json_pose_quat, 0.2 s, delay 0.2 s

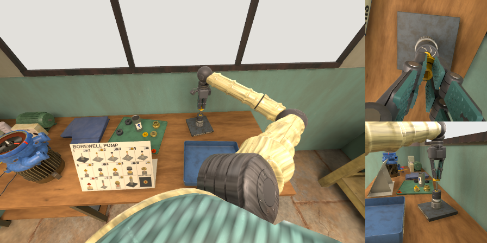R 430 -785 217, 0 0 -100, 61 -79 0, 11. Base. Head -55 45. Camera 96 -91 850, 40 -57 -72, -82 -57 -1
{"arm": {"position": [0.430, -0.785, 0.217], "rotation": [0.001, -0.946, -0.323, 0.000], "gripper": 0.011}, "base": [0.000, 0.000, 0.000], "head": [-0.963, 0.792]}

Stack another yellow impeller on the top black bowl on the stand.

{"arm": {"position": [0.430, -0.785, 0.195], "rotation": [0.000, -0.941, -0.338, 0.000], "gripper": 0.009}, "head": [-0.961, 0.792]}
